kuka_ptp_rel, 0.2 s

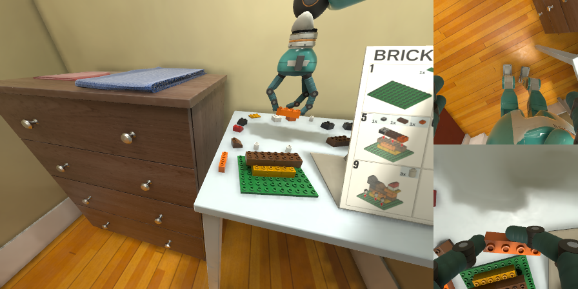R joints -21 98 20 108 -85 76 -11, 317 -517 118, -2 -1 -100, -90 -44 2, 38, tips 0 -29 144, 12 8 140, -12 44 147. L joints 109 60 -49 114 -61 112 -4, 348 131 389, 0 0 -100, 0 -100 0, 126, tips 0 75 145, 12 -74 147, -12 -74 147. Torso joints 464. Base. Head -46 32. Camera 169 -64 254, 59 -61 -53, -72 -70 0

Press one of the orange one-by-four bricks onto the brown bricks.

R: PTP_REL {A1 1.19, A2 2.05, A3 -0.70, A4 8.53, A5 -0.60, A6 -0.98, A7 1.44}
R: GRIP(23.4)
